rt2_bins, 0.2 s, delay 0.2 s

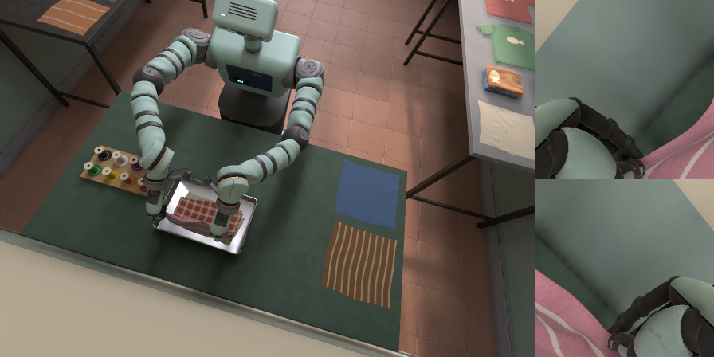R 763 -93 959, 0 0 -100, 100 -3 0, 0, tips 14 40 101, 18 47 104, 2 42 103. L 769 94 959, 0 0 -100, -100 3 0, 0, tips 14 -35 102, 18 -45 104, 7 -43 103. Base. Camera 925 224 1754, -42 -4 -91, -26 96 8

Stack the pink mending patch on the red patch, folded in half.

0 125 127 121 129 128 127 255 128 128 128 128 128 128 128 128 128 125 128 121 128 128 128 255 128 128 128 128 128 128 128 128 128 128 128 128
